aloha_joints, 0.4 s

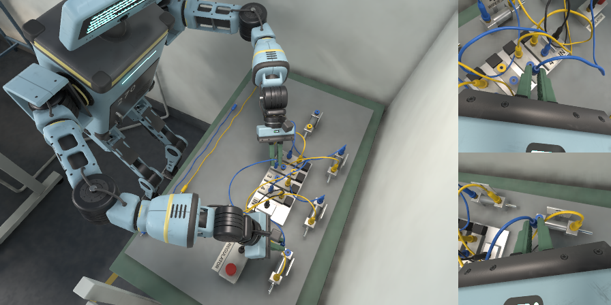R joints 117 31 -99 58 -87 40 2, 780 -232 114, 61 29 -74, 43 -91 0, 11. L joints 119 23 -100 79 -87 38 1, 659 4 113, 38 -56 -74, -82 -57 1, 11. Torso joints 400. Base. Camera 765 -467 939, -27 44 -86, 87 49 -1
[2.075, 0.396, -1.753, 1.372, -1.510, 0.667, 0.012, 0.10, 2.042, 0.543, -1.722, 1.004, -1.511, 0.695, 0.026, 0.10, 0.400, 0.000, 0.000, 0.000]

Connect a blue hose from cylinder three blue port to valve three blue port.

[2.020, 0.320, -1.737, 1.241, -1.486, 0.654, -0.064, 0.00, 1.976, 0.439, -1.672, 0.797, -1.445, 0.688, -0.123, 0.00, 0.400, 0.000, 0.000, 0.000]
